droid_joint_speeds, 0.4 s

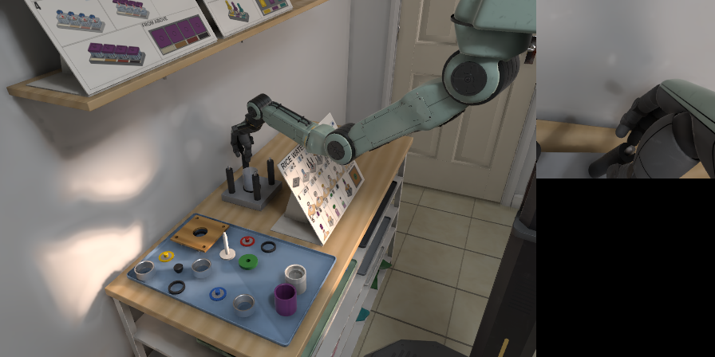R joints 7 44 57 -10 -66 16, 847 -112 132, 0 0 -100, 93 -38 0, 36, tips 19 28 149, 31 83 150, 8 83 150, -13 48 77. Torso joints 680. Base. Camera -70 902 877, 53 -66 -53, -80 -59 -6

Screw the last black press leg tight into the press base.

[-0.02, 0.22, -0.42, -0.03, 0.19, 0.05, 0.69, 0.000, 0.000, 0.000, 0.000, 0.000, 0.000, 0.000, 0.000, 0.000, 0.000, 0.000, 0.003, 0.000, 0.000, 0.000, 0.000]
